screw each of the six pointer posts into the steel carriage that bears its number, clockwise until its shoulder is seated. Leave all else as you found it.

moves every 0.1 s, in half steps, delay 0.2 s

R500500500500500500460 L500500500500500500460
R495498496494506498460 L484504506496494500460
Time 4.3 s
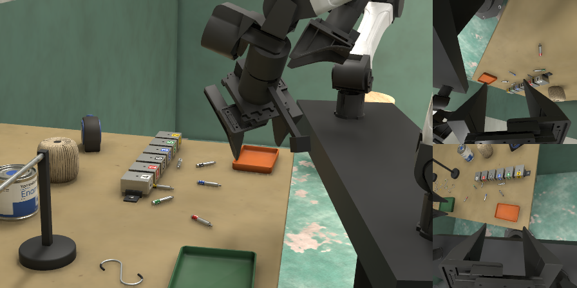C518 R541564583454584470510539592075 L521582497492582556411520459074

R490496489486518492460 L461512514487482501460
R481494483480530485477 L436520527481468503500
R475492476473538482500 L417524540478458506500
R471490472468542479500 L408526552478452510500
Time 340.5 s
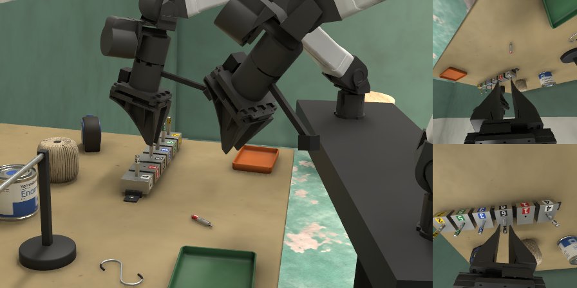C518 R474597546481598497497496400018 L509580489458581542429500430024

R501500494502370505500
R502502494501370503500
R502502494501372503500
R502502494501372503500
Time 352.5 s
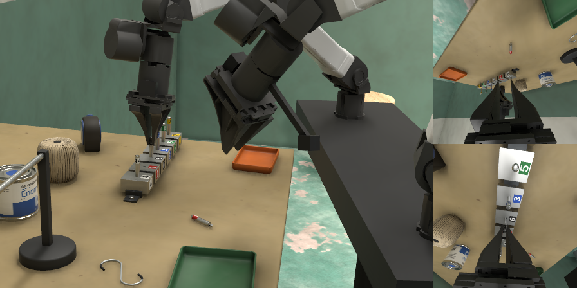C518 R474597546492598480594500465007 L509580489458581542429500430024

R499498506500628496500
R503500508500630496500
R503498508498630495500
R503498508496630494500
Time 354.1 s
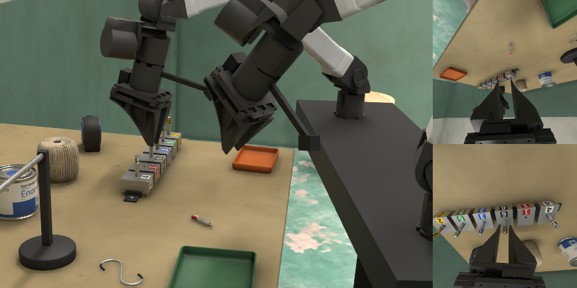C518 R474597546482598499485496401018 L509580489458581542429500430024

R502500494503370503500
R504500495501374503500
R502502494501374503500
R504504495501372503500
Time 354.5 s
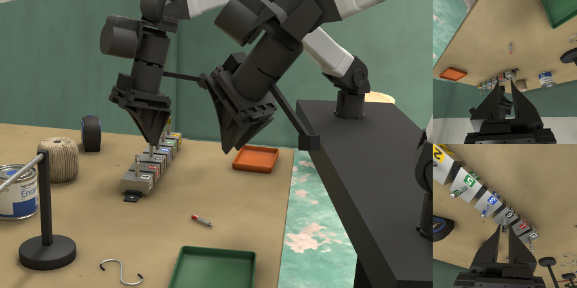C518 R475596546487598484575499434018 L509580489458581542429500430024

R504502495501372503500
R502502494501374503500
R502502494501374503500
R502502494499388502482
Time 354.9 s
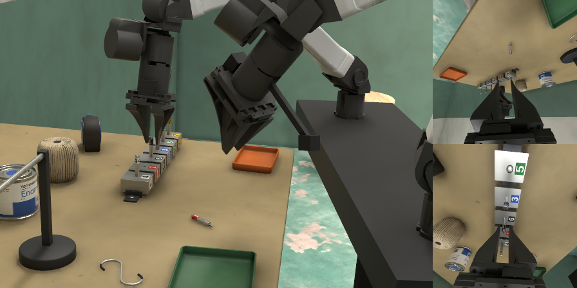C518 R475596546500598480600501504018 L509580489458581542429500430024

R500502496499470502500
R497502497498560499500
R495504502499614497500
R495502502496626498500
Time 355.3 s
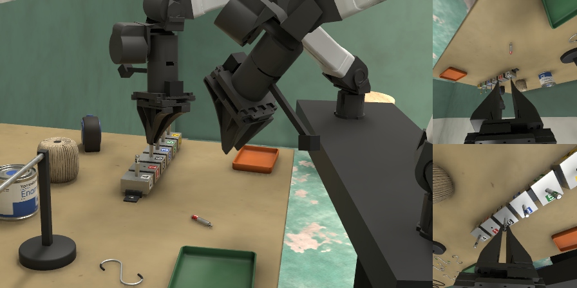C518 R474596546506598482588503547007 L509580489458581542429500430024

R495502502496630498500
R494502504495630496500
R494502504495630496500
R497502503497630497500
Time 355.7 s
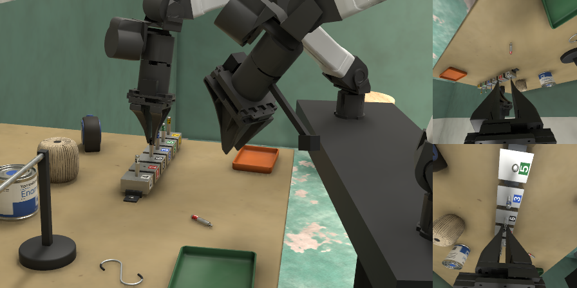C518 R474596546491598481594502465007 L509580489458581542429500430024

R499502506500628496500
R501504507500628496500
R502502505498628495500
R504504506496630494500
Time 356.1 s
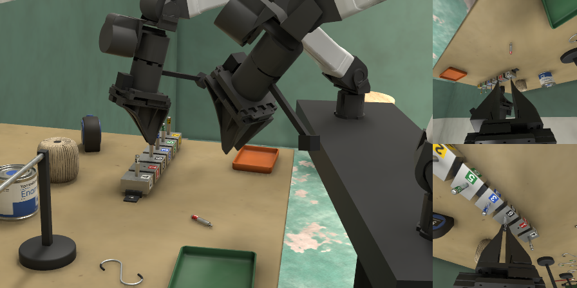C518 R473596546480598494522498403007 L509580489458581542429500430024

R504504506495628496500
R504504506493630495500
R502504505493630495500
R503502503492614494511
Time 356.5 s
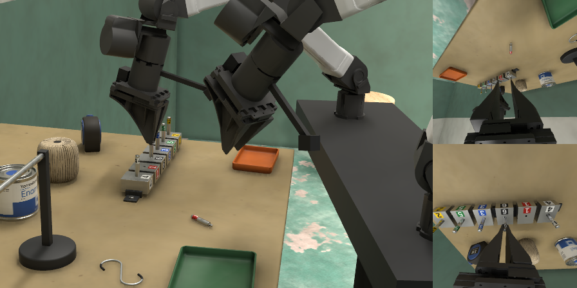C518 R473596547481598508448497414007 L509580489458581542429500430024

R502502494493534495500
R503500488496442498500
R501500487498386504500
R498502495500374504500
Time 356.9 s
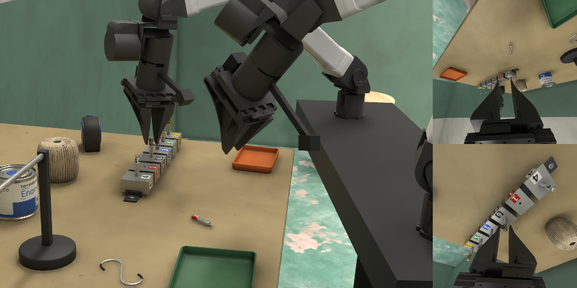C518 R474596546489599512416497446018 L509580489458581542429500430024

R500502496501368503500
R501498494502368505500
R498500490499370506500
R501504492500372504500
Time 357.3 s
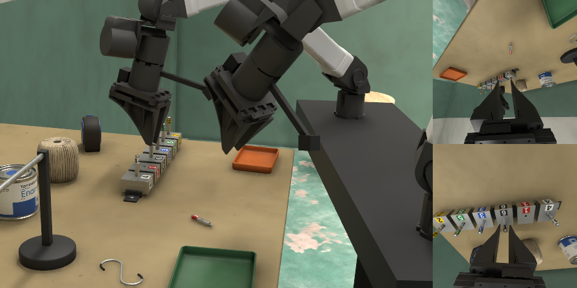C518 R474596546482598499486497401018 L509580489458581542429500430024

R504502495503372503500
R503502497503370503500
R503502497501372503500
R504502495501372503500
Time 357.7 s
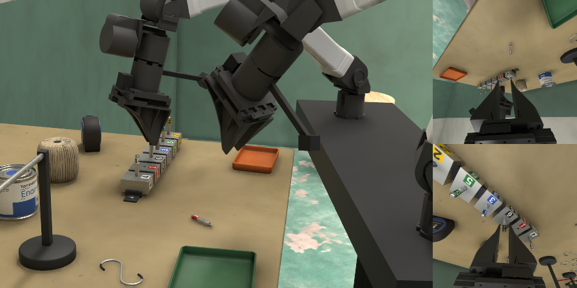C518 R474596546486598485567499426018 L509580489458581542429500430024

R503502493500374504500
R505504493501372503500
R506504496501372503500
R505502498501380503500
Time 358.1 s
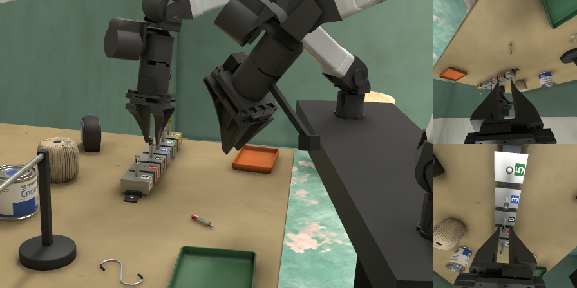C518 R475596546499598480600502504018 L509580489458581542429500430024

R505502498500422500500
hold
hold
R502498494498498499500
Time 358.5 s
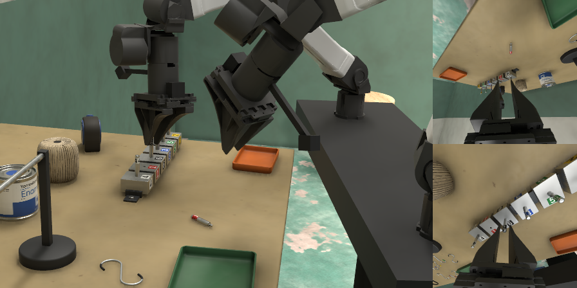C518 R475597546510598484576502565018 L509580489458581542429500430024

hold
R499498497498506499482
R493498501499548502500
R489498504500594500500
R491500505499624497500
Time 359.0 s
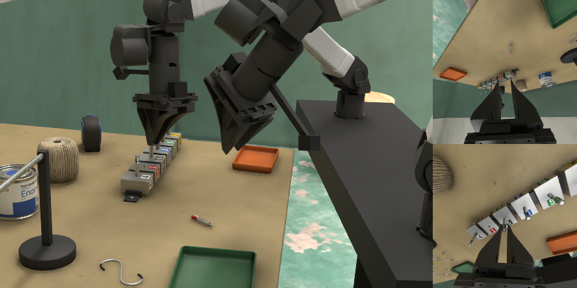C518 R475597546508598483582503557007 L509580489458581542429500430024

R491500505499632497500
R493498506496632498500
R495498507496630498500
R497500507497630497500
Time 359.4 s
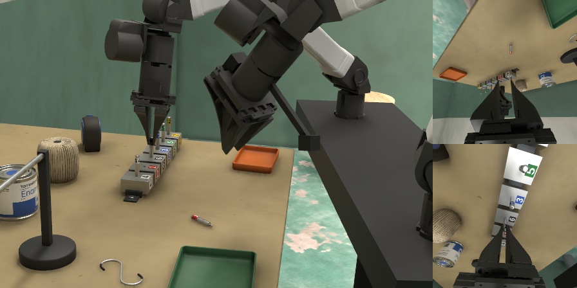C518 R474597546494598480597501475007 L509580489458581542429500430024

R498500506500628496500
R501498507500626496500
R503498508500628496500
R504500506498628495500
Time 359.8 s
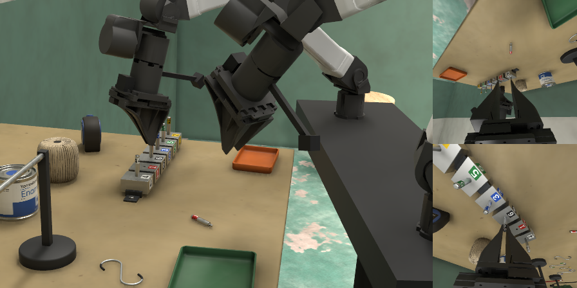C518 R473597546481598490542498409007 L509580489458581542429500430024

R504500506496630494500
R504498506494630493500
R505500504493628495500
R506498502492632494500
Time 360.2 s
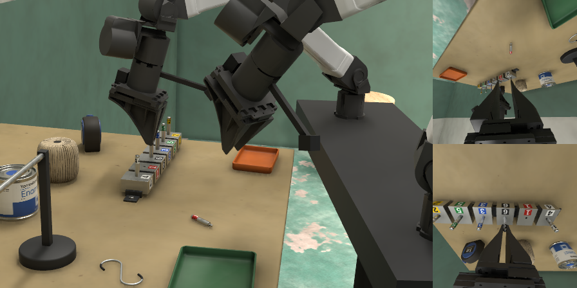C518 R473597547481598507459498409007 L509580489458581542429500430024

R504500500492614494511
R506500492493532497500
R505498485494442499500
R504498486496386500500
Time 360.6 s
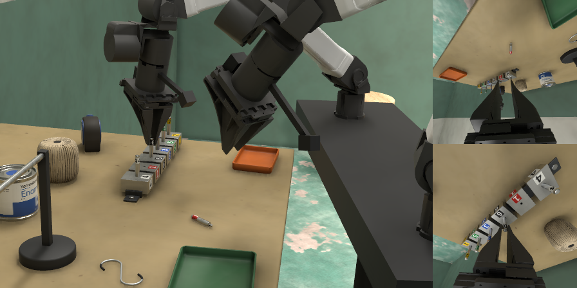C518 R474597546488598513416497446018 L509580489458581542429500430024

R501496492499372502500
R498496495500372504500
R496496494499372506500
R497498492499370506500
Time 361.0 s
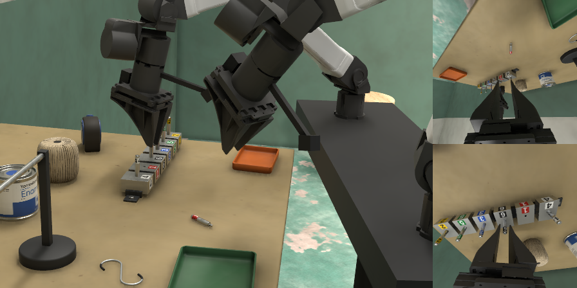C518 R475597546482598501474497403018 L509580489458581542429500430024

R500500491501370507500
R501500492502372505500
R504500495501370503500
R503500497501372503500
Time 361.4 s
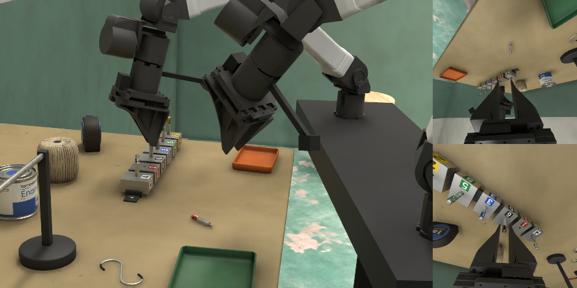C518 R475597545486598486567499426018 L509580489458581542429500430024

R502500496501372503500
R502502494500372504500
R502502494500374504500
R504502495501372503500
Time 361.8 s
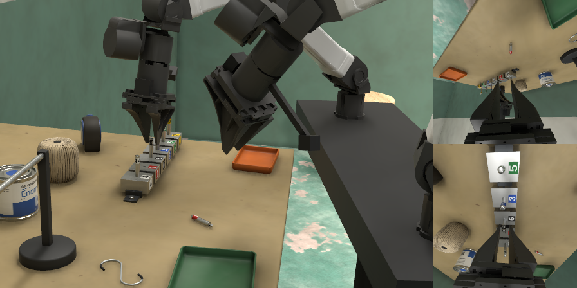C518 R475596546498598480600501494018 L509580489458581542429500430024

R504498495501388503482
R500498496499472502500
R495502496498562499500
R495502502498614499500
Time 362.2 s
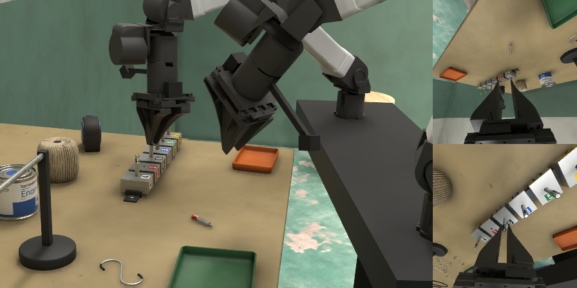C518 R474597546508598483584503554007 L509580489458581542429500430024

R494500504496626498500
R494502504496630498500
R494500504494630498500
R494500504497630497500
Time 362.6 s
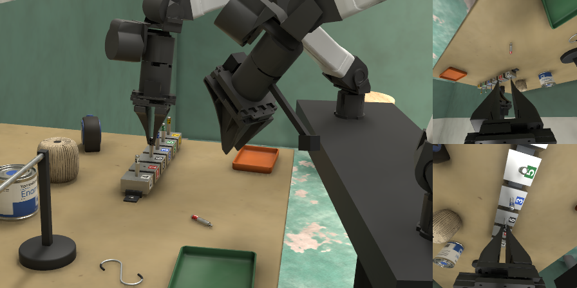C518 R474597546494598481597501475007 L509580489458581542429500430024

R496500505497630497500
R498500506499628497500
R501500507500626496500
R501500507498628495500
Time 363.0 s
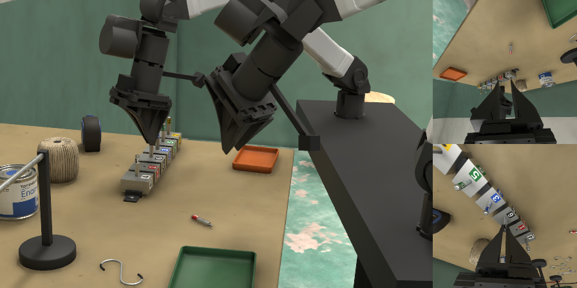C518 R473597546481598492532498405007 L509580489458581542429500430024

R501500507497630497500
R503500508495628496500
R503502508493630495500
R504502506493630495500
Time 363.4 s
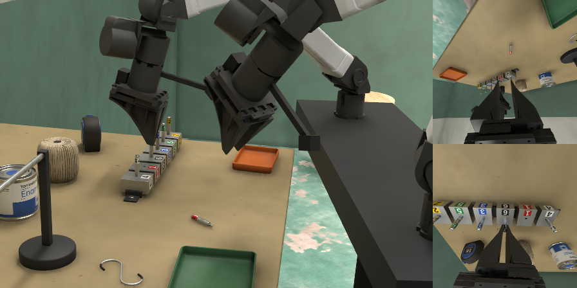C518 R473597547482598508449497414007 L509580489458581542429500430024

R502500505493616495511
R502500496495532496500
R503500488496442498500
R499500487497386503500
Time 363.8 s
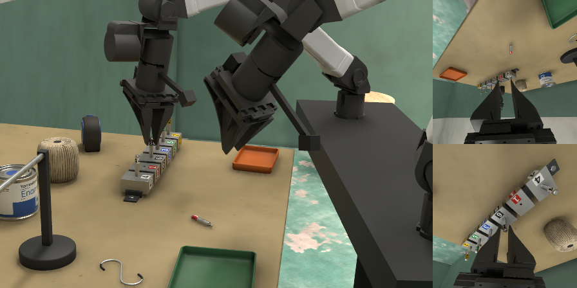C518 R474597547489598514412497452018 L509580489458581542429500430024

R497502492498372504500
R500502496502370505500
R502502496502370505500
R501504494502370505500
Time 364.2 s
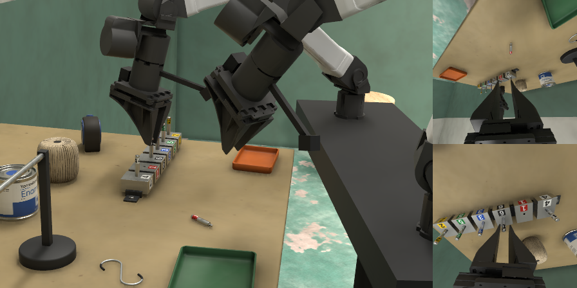C518 R474596546481598501474496403018 L509580489458581542429500430024

R502502494503372503500
R504500495503372503500
R504502495501372503500
R504504495501372503500
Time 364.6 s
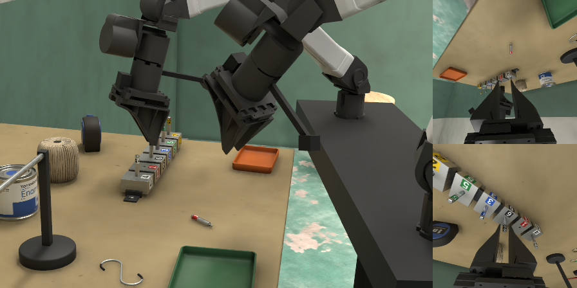C518 R474596546484598487559498419018 L509580489458581542429500430024

R504504495501372503500
R504504495501372503500
R504502495501372503500
R502502494500372504500
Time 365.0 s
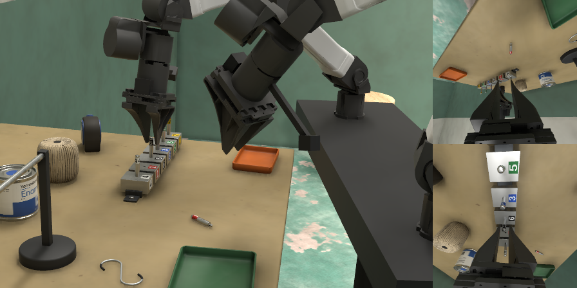C518 R475596546498598480600501493018 L509580489458581542429500430024

R502502494500380504500
R504502495499422502500
R508502497501466498500
hold
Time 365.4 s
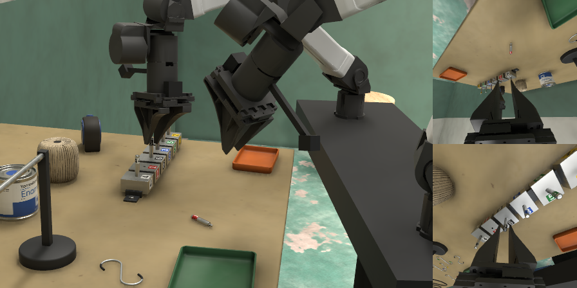C518 R474596546509598483577504564018 L509580489458581542429500430024

hold
R496500505500548500482
R490500509500598500500
R495502507499626497500
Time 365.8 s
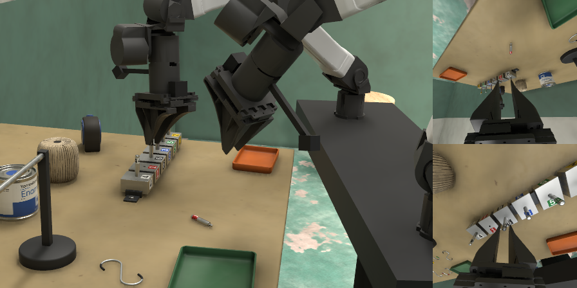C518 R474596546508598483582503558008 L509580489458581542429500430024

R495500507497632497500
R495502507497632497500
R495502507497630497500
R497502507499628497500
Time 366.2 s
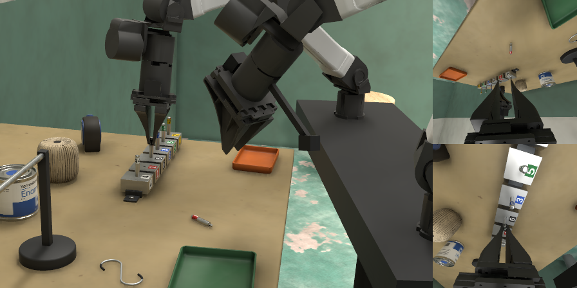C518 R474596546493598480597501474007 L509580489458581542429500430024

R497502507500628496500
R501502507500626496500
R503502508501628494500
R503504508499630493500
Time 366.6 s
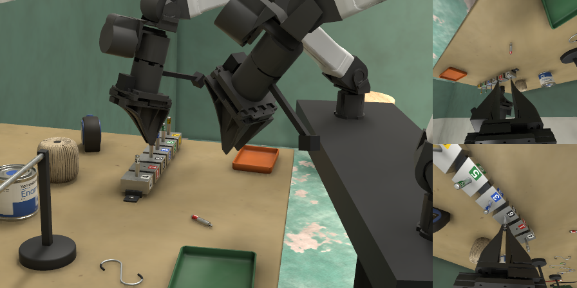C518 R473596546481598490543498410007 L509580489458581542429500430024

R503502508496630494500
R504502506496628494500
R504502506494632493500
R502502505493630495500
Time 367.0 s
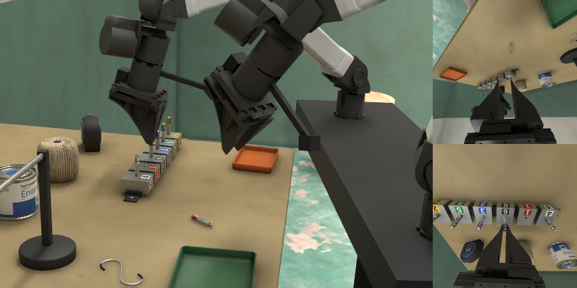C518 R473596547481598507458498409007 L509580489458581542429500430024

R503502503493612495511
R502502494494532498500
R503502488496442498500
R502502490497388501500
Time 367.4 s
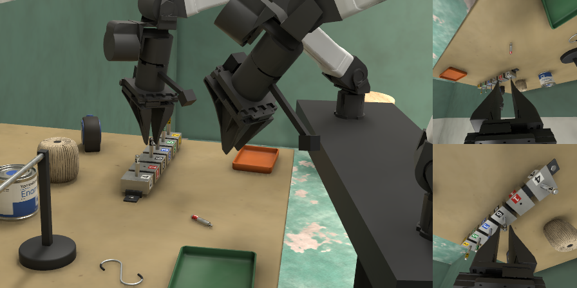C518 R474596547489598513412496452018 L509580489458581542429500430024

R501502494501372503500
R500504496502368505500
R501504498502368505500
R502504494503370503500
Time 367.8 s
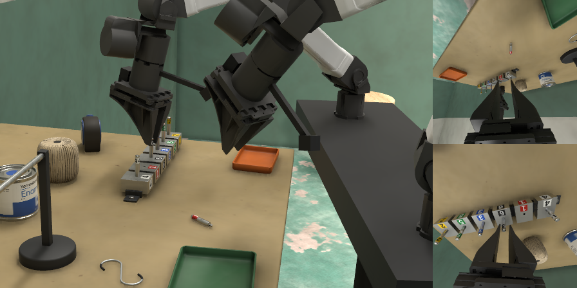C518 R474596546481598501475496403018 L509580489458581542429500430024

R503500493503372503500
R503500493501372503500
R504504495501372503500
R503504497501372503500
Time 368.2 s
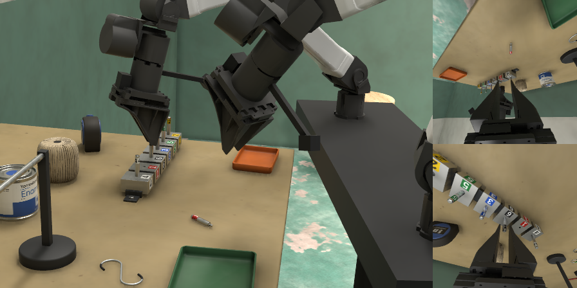C518 R475596546485598487559498419018 L509580489458581542429500430024

R503504497501372503500
R505504498501374503500
R506502496501374503500
R506502496501372503500
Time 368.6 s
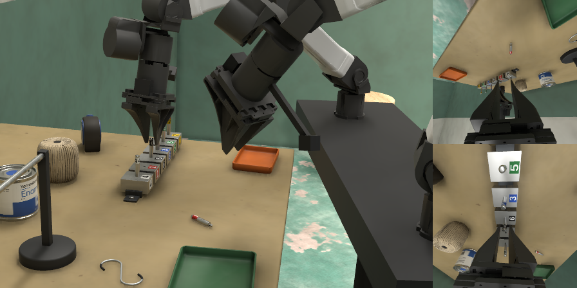C518 R474596546497598480600501493018 L509580489458581542429500430024

R506500496502388501482
R502500496500472500500
R497500497499562502500
R496502500498616499500
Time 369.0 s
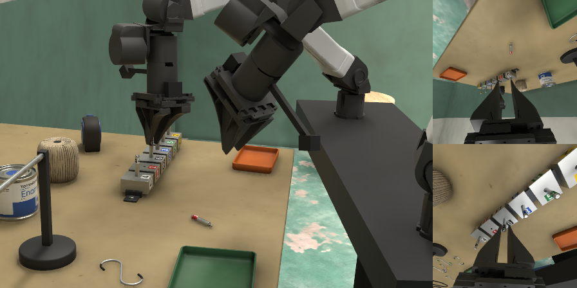C518 R474597546508598483584503554007 L509580489458581542429500430024

R493502506496628498500
R495500502494630498500
R495500502494630498500
R495500502494628498500
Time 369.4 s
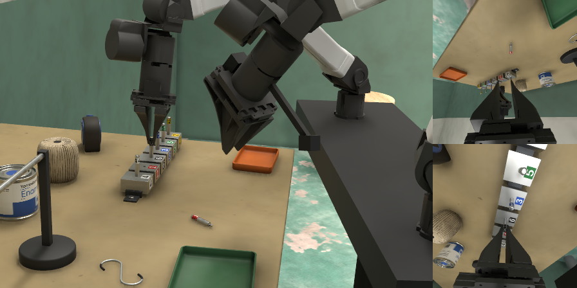C518 R474596546493598481597502474007 L509580489458581542429500430024

R495500502496626498500
R497500503499628497500
R500500504500630496500
R499498506497628497500
